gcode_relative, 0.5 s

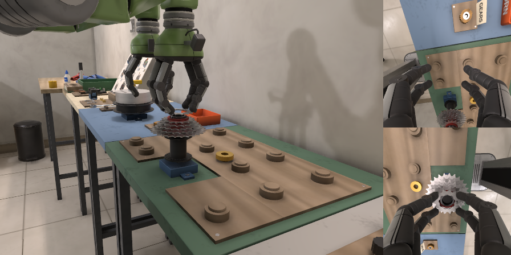R 362 -1 139, 0 0 -100, -100 -1 0, 34, tips 19 -24 147, 18 26 147, -18 25 147, -18 -26 147. L 382 220 141, 0 0 -100, 98 -19 0, 62, tips 18 39 146, 18 -39 147, -18 -39 147, -18 39 147. Base. Camera 104 -527 245, 47 85 -25, 88 -48 1

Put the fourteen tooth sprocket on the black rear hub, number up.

T1 G91 G1 X-0.7 Y1.2 Z-5.4 A0.0 B0.0 C0.0 S19.0
T2 G91 G1 X0.0 Y0.0 Z0.0 A0.0 B0.0 C0.0 S62.9
